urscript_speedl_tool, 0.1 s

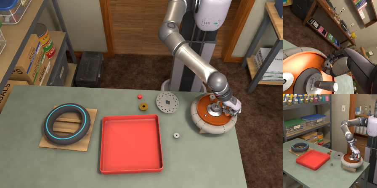R 376 862 521, -2 100 0, 93 2 -37, 18, tips 12 24 104, 20 54 105, 5 55 106, -8 36 47. Base. Camera 984, 0 81 58, 100 0 0

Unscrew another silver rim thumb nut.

speedl(in_tool([0.000, 0.000, 0.000, -0.07, 0.01, -1.34]), a=5)
rq_move(246)
set_thumb([-0.007, -0.030, 0.003])
set_index([0.000, 0.000, 0.000])
set_middle([0.002, 0.021, 0.010])
set_ring([0.000, 0.000, 0.000])
set_base([0.000, 0.000, 0.00])
